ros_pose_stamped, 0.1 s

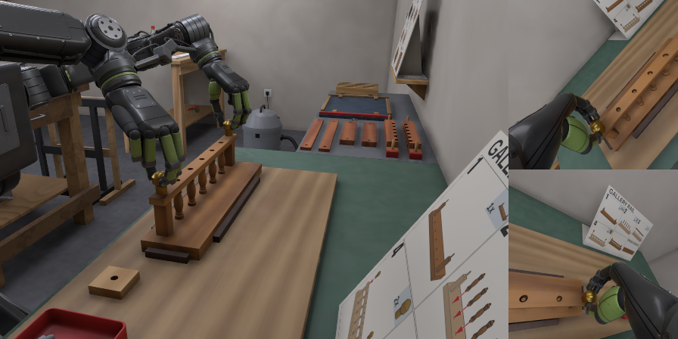R 529 -160 1004, 1 0 -100, 83 -55 1, 20, tips 13 29 124, 24 63 125, 7 64 125, -9 40 58, -21 40 53. L 566 178 1004, 0 1 -100, -93 37 0, 19, tips 15 -30 124, 24 -65 125, 6 -64 124, -10 -41 59, -21 -40 53. Base. Camera 763 -737 1243, -14 92 -36, 99 15 0
right_pose: {position: {x: 0.5291, y: -0.1601, z: 1.0035}, orientation: {x: 0.882, y: 0.472, z: 0.006, w: 0.001}}
right_gripper: {position: 0.0199}
right_thumb: {thumb_x: 0.0131, thumb_y: 0.0287, thumb_z: 0.1241}
right_index: {index_x: 0.0240, index_y: 0.0631, index_z: 0.1253}
right_middle: {middle_x: 0.0067, middle_y: 0.0641, middle_z: 0.1251}
right_ring: {ring_x: -0.0095, ring_y: 0.0405, ring_z: 0.0580}
right_little: {little_x: -0.0211, little_y: 0.0398, little_z: 0.0525}
left_pose: {position: {x: 0.5658, y: 0.1784, z: 1.0036}, orientation: {x: -0.559, y: 0.829, z: 0.002, w: 0.003}}
left_gripper: {position: 0.0191}
left_thumb: {thumb_x: 0.0154, thumb_y: -0.0301, thumb_z: 0.1239}
left_index: {index_x: 0.0240, index_y: -0.0646, index_z: 0.1251}
left_middle: {middle_x: 0.0056, middle_y: -0.0638, middle_z: 0.1245}
left_ring: {ring_x: -0.0097, ring_y: -0.0407, ring_z: 0.0585}
left_little: {little_x: -0.0212, little_y: -0.0399, little_z: 0.0530}
base: {forward: 0.0000, left: 0.0000, turn_left: 0.000}

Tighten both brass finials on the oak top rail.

right_pose: {position: {x: 0.5300, y: -0.1603, z: 1.0025}, orientation: {x: 0.961, y: 0.276, z: 0.001, w: 0.000}}
right_gripper: {position: 0.0049}
right_thumb: {thumb_x: 0.0155, thumb_y: 0.0388, thumb_z: 0.1220}
right_index: {index_x: 0.0228, index_y: 0.0584, index_z: 0.1242}
right_middle: {middle_x: 0.0060, middle_y: 0.0589, middle_z: 0.1237}
right_ring: {ring_x: -0.0095, ring_y: 0.0406, ring_z: 0.0578}
right_little: {little_x: -0.0209, little_y: 0.0404, little_z: 0.0518}
left_pose: {position: {x: 0.5663, y: 0.1781, z: 1.0024}, orientation: {x: -0.372, y: 0.928, z: 0.001, w: 0.003}}
left_gripper: {position: 0.0047}
left_thumb: {thumb_x: 0.0148, thumb_y: -0.0395, thumb_z: 0.1209}
left_index: {index_x: 0.0225, index_y: -0.0585, index_z: 0.1236}
left_middle: {middle_x: 0.0062, middle_y: -0.0608, middle_z: 0.1235}
left_ring: {ring_x: -0.0098, ring_y: -0.0413, ring_z: 0.0571}
left_little: {little_x: -0.0211, little_y: -0.0409, little_z: 0.0518}
